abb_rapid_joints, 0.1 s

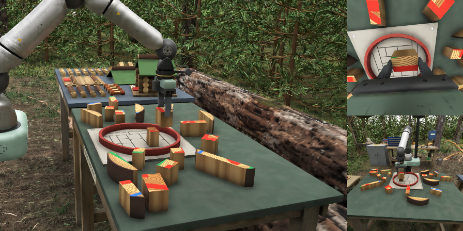R joints -2 38 -11 87 8 55 -11, 617 -60 138, 0 0 -100, 0 -100 0, 66. Torso joints 531. Base. Camera 170 -1289 497, 35 89 -28, 93 -36 4
MoveAbsJ [-1.7,38.3,-10.9,87.2,7.9,55.1,-11.3], vmax, fine, tool0;
g_MoveTo 65.8;
Set_torso [530.7];
Set_base [0.0,0.0,0.0];

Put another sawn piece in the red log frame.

MoveAbsJ [-1.3,39.4,-10.5,87.7,8.3,53.6,-11.8], vmax, fine, tool0;
g_MoveTo 56.0;
